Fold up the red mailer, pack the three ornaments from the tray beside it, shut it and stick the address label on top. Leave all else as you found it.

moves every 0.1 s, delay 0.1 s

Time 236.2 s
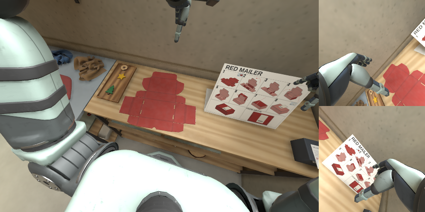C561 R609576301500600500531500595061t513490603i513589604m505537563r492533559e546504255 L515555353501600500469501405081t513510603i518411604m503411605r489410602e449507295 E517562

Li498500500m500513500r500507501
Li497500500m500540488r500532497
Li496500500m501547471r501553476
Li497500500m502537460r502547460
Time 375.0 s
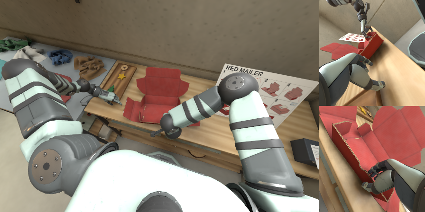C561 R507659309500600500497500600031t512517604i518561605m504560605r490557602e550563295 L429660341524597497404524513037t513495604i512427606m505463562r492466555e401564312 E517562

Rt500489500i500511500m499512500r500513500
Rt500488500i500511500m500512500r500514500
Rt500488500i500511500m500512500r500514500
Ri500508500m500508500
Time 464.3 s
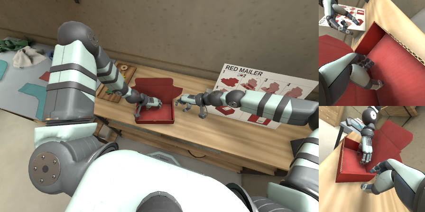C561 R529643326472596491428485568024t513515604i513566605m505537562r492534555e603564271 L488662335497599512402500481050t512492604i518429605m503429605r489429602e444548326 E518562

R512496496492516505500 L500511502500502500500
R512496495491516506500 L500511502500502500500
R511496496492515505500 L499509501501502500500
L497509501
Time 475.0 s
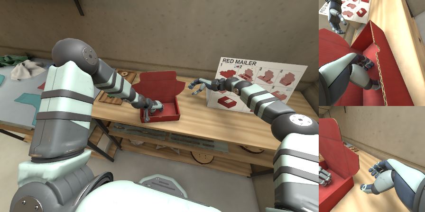C552 R548622374427568489481495598039t513513605i518566606m504564605r490564602e590573285 L493649352495599511413501451049t512492604i517432605m503429605r489429602e447539317 E514553

R499500519496508508500m500501500 Li502495501
R494500518497506507500t500498500i500501500m500501500 Lt501500500
R491500516498505505500m500501500 Li502494501
R486500513498503503500
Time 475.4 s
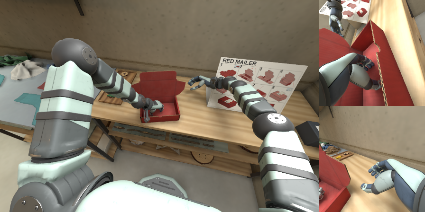C552 R547622382419559494491499600036t513515604i518563605m504564605r490564602e581579289 L493648352495599511413501450049t512492604i517432605m503429605r489429602e447539317 E514553

R483501511 Li502493501
R486501507500501500500
Li502492501
R500499500 Li502492501
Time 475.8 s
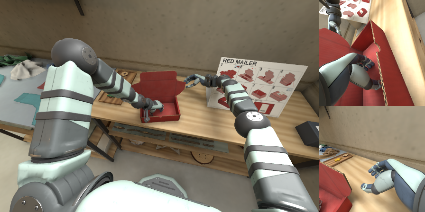C552 R542622386418557495494500600036t513515604i518563605m504564605r490564602e571582293 L493648352495599511413501450049t513492604i518431605m503429605r489429602e447539317 E514553

Li502492501
Li502491501
hold
Li502490500
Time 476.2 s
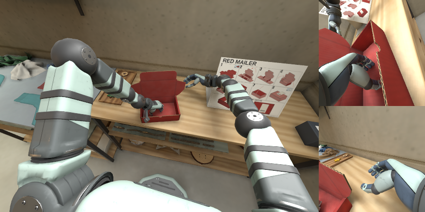C552 R542622386418557495494500600036t513515604i518563605m504564605r490564602e571582293 L493648352496599511413502450049t513492604i518431606m503429605r489429602e447539317 E514553

hold
R502501498
R503501498 Li502490499
hold
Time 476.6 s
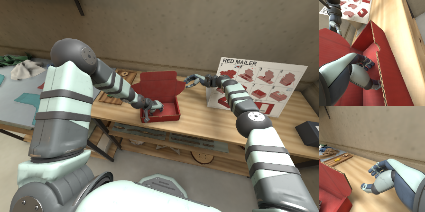C552 R542622386418557495494500600036t513515604i518563605m504564605r490564602e572582293 L493648352496599511413502450049t513492604i518431606m503429605r489429602e446539317 E514553

Lt499500500i502489499
hold
Li502489500
R494500498
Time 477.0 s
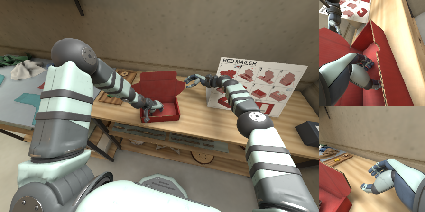C552 R542622386418557495494500600036t513515604i518563605m504564605r490564602e572582293 L493648352495599511413501450049t513492604i518430605m503429605r489429602e447539317 E514553

R485499496 L498511498499500501500
R481499492499499500500 Li502489500
R483499487
R489500483
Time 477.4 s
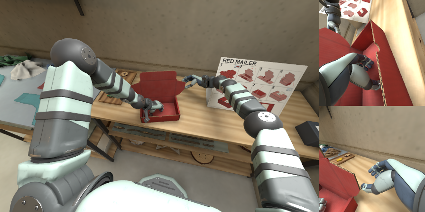C552 R536622383418557494493500600036t513515604i518563605m504564605r490564602e576580291 L493648352496599511414502450051t512492604i518426605m503429605r489429602e446539317 E514553

R495501480 Li501494500
R497502479 Lt500501501
R496503479t501499500e522503486 Li501495500
R496502484
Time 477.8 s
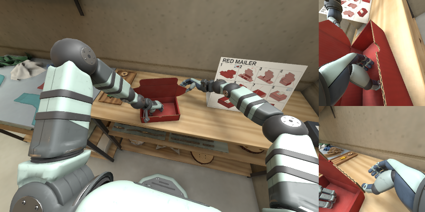C552 R534623375418557494493500600034t512517604i518563605m504564605r490564602e587578286 L493648352496599511413502450052t512492604i518427605m503429605r489429602e446539317 E514553

R498502492t501497501 Li501495500
Lt501500500i501496500
Rt501494501
R498501499t502493501
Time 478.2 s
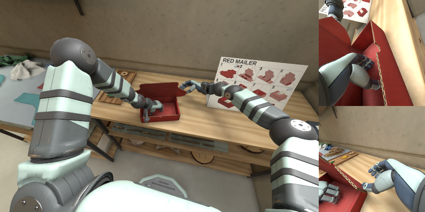C552 R533623372418557494493500600032t512518604i518563605m504564605r490564602e591578283 L493648352495599511413501450052t512492605i518427605m503429605r489429602e446539317 E514553

Li500497500
R495501497t502492500
R491502492
R486502491t502492500 L497511498i500498500
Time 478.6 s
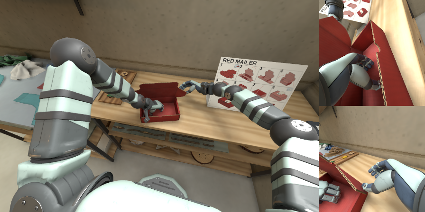C552 R532623371418557494493500600033t512517604i518563605m504564605r490564602e591578283 L493648352495599511413501450052t512493605i518428605m503429605r489429602e446539317 E514553

R482500493t502491501 Lt502499500
R478498496t503491501
R477498498t504492501 Lt503498500i501498501
R483498500
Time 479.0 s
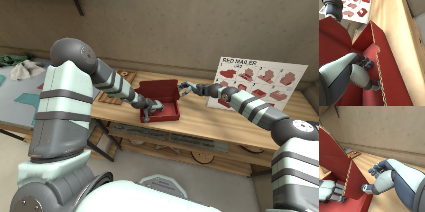C552 R526622369418557494493501600038t511513604i518563605m504564605r490564602e592578283 L493648352495599511413502450052t511493604i517428605m503429605r489429602e446539317 E514553

R491500500t504497500 Lt503498501i501499501
Rt503500500 L497511498499500502500
Rt503502500 Lt503498500i501500500
Rt502499500 Lt503497500
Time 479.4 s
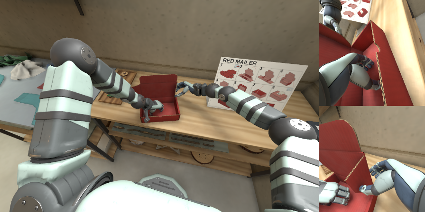C552 R523622369418557494493501600042t513509605i518563605m504564605r490564602e591578284 L493648352496599511413502450052t512493605i518428606m503429605r489429602e446539317 E514553

R496500499t500504500i500496500m500497500r500496500
R492500498t499506500i500495500m500495500r500495500 Li501500500
R490500499t499506500i500495500r500495500 Li500501500
R489500502t500506500i500495500m500495500r500495500 Lt504497500
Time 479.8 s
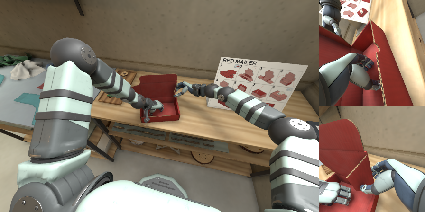C552 R521622369418557494493501600035t513513605i518559605m504560605r490561602e591578284 L493648352495599511413502450052t512493604i518428605m503429605r489429602e446539317 E514553

R489500504t500505500i500495500m500495500r500495500 Li500502501
R490499505t500499500i500495500m500495500r500495500 Lt504496500
R492499505i500495500m500495500r500495500
R495499505t501498500i500495500m500495500r500495500 Li501502501
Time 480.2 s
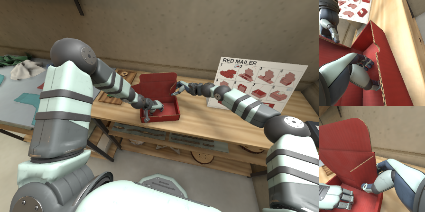C552 R517622370418557494493501600027t512515605i518554605m504555605r490555602e588578286 L493648352496599511413502450052t512493604i518428605m503429605r489429602e446539317 E514553

R497500505i500495500m500495500r500495500 Li501503500
R498500505i500494500m500495500r500495500 Lt504495501
R499500505i500494500m500495500r500495500
R499500504i500499500m500495500r500495500 L497511498i500504500
